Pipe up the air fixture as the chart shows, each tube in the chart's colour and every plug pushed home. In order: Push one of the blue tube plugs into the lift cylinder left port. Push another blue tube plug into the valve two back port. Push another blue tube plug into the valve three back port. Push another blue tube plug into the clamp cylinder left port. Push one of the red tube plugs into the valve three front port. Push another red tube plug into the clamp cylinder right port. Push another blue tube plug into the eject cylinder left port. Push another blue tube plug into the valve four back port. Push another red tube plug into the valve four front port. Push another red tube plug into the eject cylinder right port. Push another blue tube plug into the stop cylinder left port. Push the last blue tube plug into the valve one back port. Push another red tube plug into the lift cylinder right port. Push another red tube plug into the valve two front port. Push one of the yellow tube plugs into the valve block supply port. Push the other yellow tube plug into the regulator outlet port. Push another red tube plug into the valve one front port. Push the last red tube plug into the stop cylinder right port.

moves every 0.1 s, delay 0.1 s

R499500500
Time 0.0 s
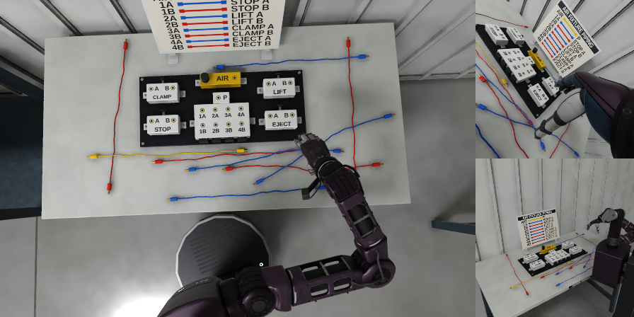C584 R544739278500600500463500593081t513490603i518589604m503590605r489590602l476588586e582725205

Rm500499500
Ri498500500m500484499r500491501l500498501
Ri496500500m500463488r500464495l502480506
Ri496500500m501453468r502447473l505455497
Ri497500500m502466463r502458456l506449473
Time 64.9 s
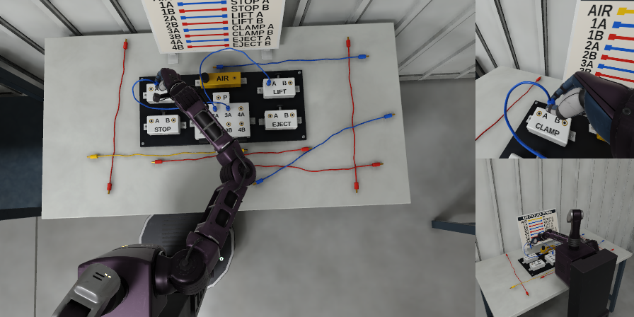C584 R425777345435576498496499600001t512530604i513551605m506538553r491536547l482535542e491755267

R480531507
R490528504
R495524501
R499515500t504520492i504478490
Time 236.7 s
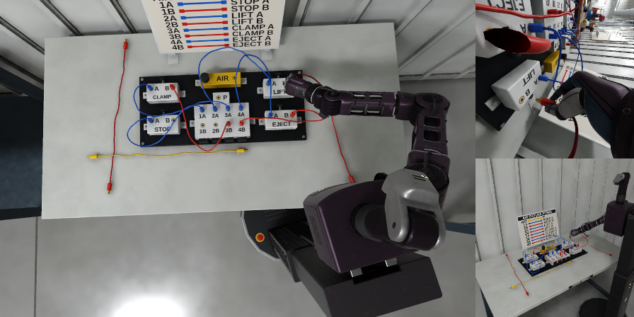C584 R543787350496566575400500495002t514529604i514550605m506537553r492536547l482535543e630736307

R500514499
hold
R499501499
hold
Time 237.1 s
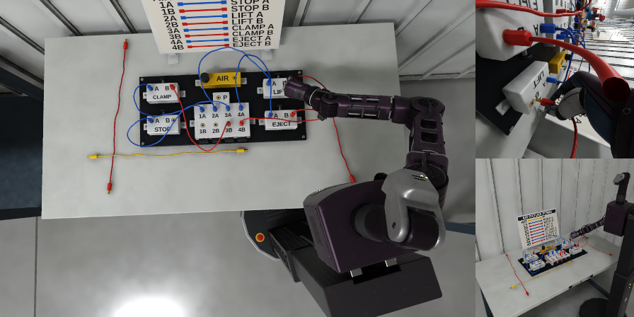C584 R543791350496566575400500496003t514528604i513550605m506537553r492536547l482535543e629738306

hold
hold
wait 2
R502500503502500500500
R505502505503500499500
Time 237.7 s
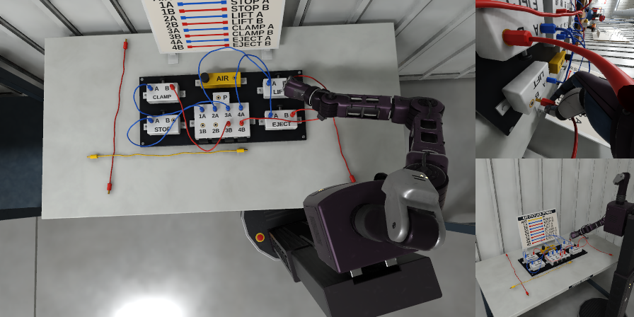C584 R543791350496566575400500496003t514528604i513550605m506537553r492536547l482535543e629738306

R505503505
R502503502501500500500
R499504500
R499506499
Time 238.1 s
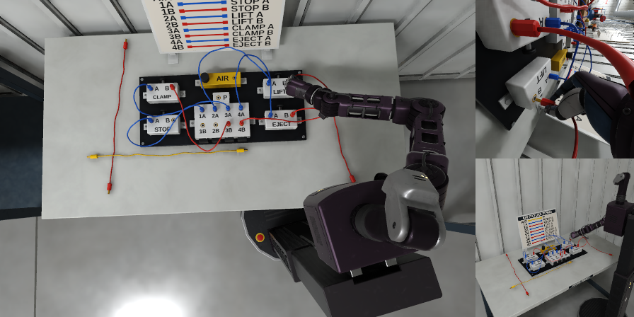C584 R545793351497564576400500496003t514528604i513550605m506537553r492536547l482535543e629738305

hold
R499502499
hold
hold
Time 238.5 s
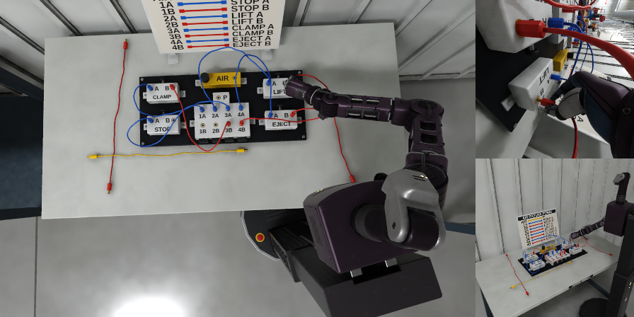C584 R545794351497564576400500496003t514528604i513550605m506537553r492536547l482535543e629739304

hold
R499502499
R499504499
R500505500
R500505500t502514495i502487495
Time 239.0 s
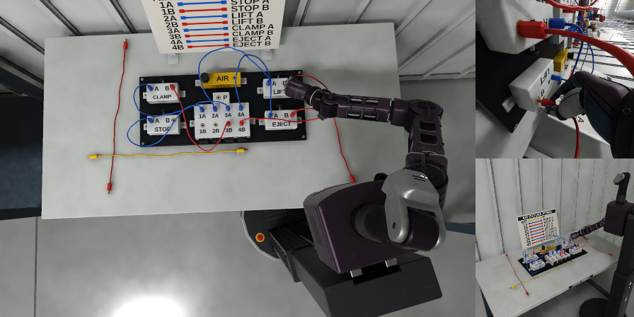C584 R545794351496564576400500495003t513528604i513550605m506537553r492536547l482535543e629740304

R500505500t504516494i503485494
R500506500t504518493i503482492
R500505500t504520492i504480491
R500505500t503522491i504478490
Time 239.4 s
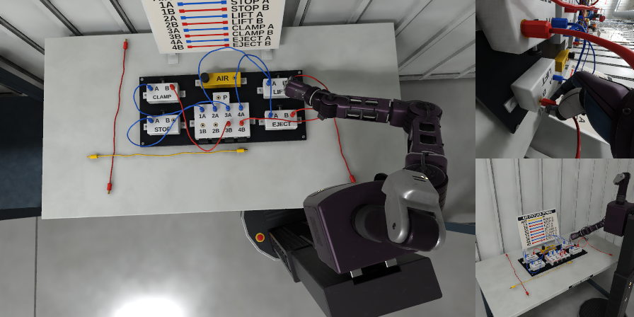C584 R545795351496564577400500495002t513529604i513549605m506537553r492536547l482535543e628740303

R500506499t504524490i505477489
R501508500
R501509500
R501510500
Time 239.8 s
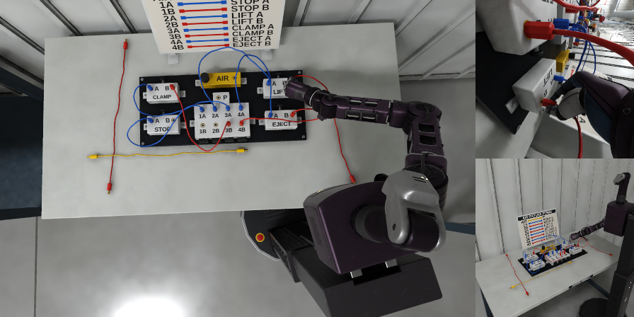C584 R545796351496564577400499495002t511529604i513550605m506537553r492536547l482535543e628741303

R501511501
R502512501
R502512501t510523490
R501510501
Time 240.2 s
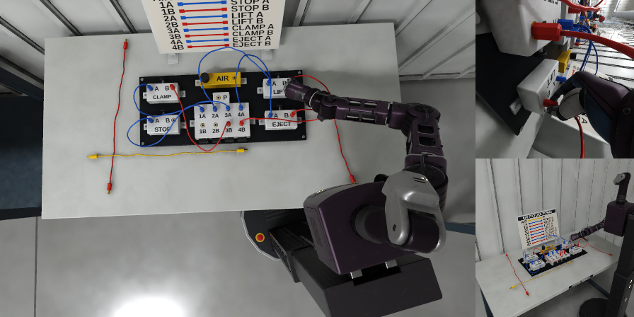C584 R545798351496564577400499495002t510529604i513550605m506537553r492536547l482535543e628742302

hold
hold
hold
R501504501
R500501501
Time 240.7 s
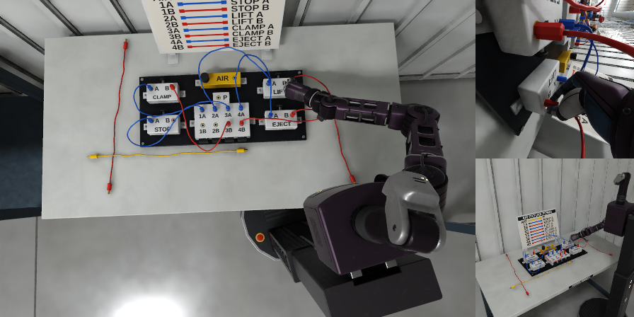C584 R545798351496564577400499495002t510529604i513550605m506537553r492536547l482535543e628742302

R500499501t511523489i505478489
R499498500t507518493i503483493
Rt502506498i501494498
R499499500t498499500i500501500
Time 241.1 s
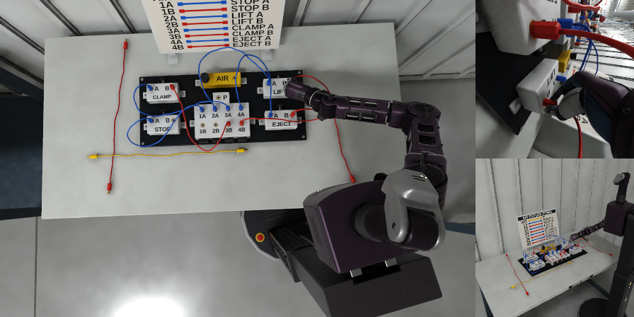C584 R545798351496565576400500495003t512528604i513550605m506537553r492536547l482535543e628741303

Rt499497500i500503500
Rt499496500i499505500
Rt500493500i499507500m500499504r500498502l500499503
Rt501495500i500505500m500499503r500499502
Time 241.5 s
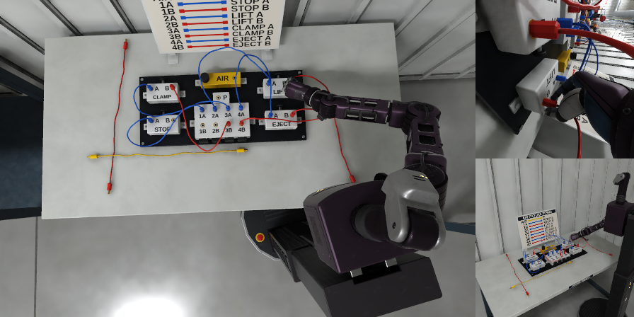C584 R545797351497565576400500496010t511524604i512555605m506537553r492536548l482535543e628741303

Ri500502500m500499506r500498505l501498505
Rm500500505l500500503
Rt501500500m500500505l500500502
Rm500501503r500500502l500500501
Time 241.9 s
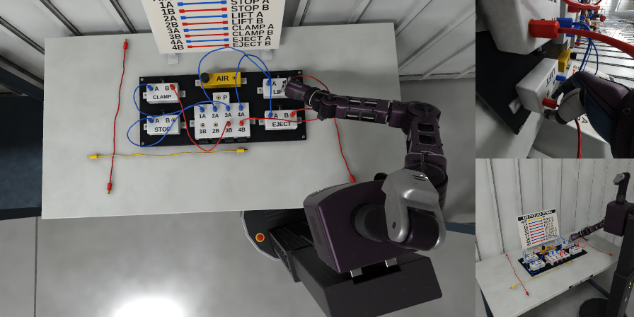C584 R545797351497565576400500496014t512521604i513558605m506536560r492534552l482534548e628741303

Rm500500502l500500501
Rr500500502l500500501
Rr500500502
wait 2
R500493493
R500484488
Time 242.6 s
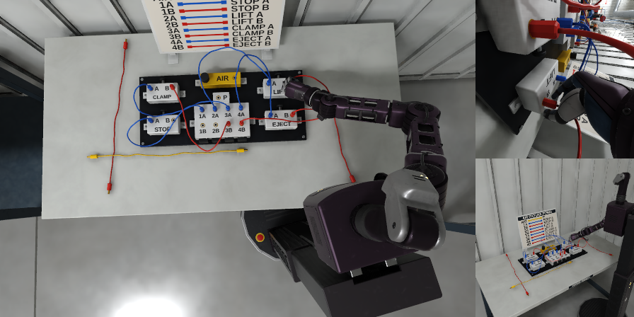C584 R545797351497565576400500496013t513521604i513558605m506536562r492534555l482534549e628741303

R500472484
R500463484
R500452485e513477512
R502444486499500499500
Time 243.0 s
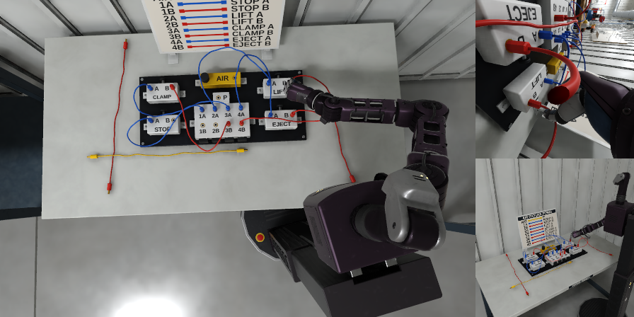C584 R545784345496565576400500496013t513521604i513558605m506536562r492534555l482534549e633736305

R507440483492499498500
R514445476483497496500
R524458466475496494500
R533475457471495493500
